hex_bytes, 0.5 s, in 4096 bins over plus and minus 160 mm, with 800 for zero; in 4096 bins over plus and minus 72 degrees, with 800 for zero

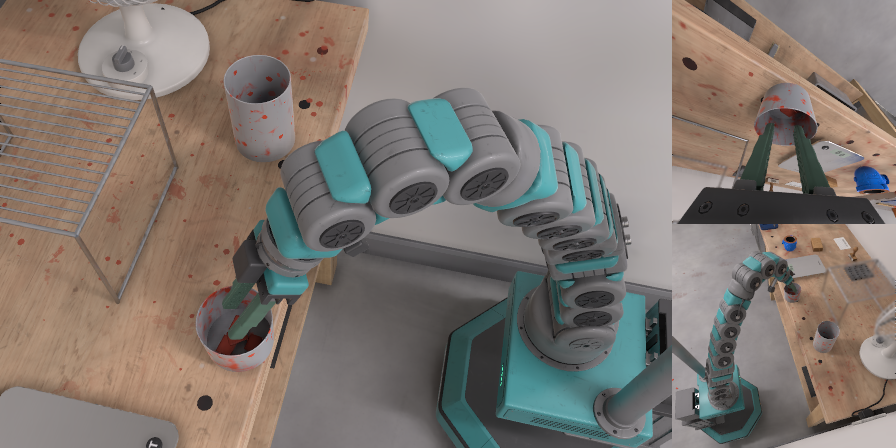R -114 724 326, -46 88 -12, 26 0 -97, 28. Camera 1671, 0 85 53, 100 0 0

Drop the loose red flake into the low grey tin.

94C7D34207FE7C980225F
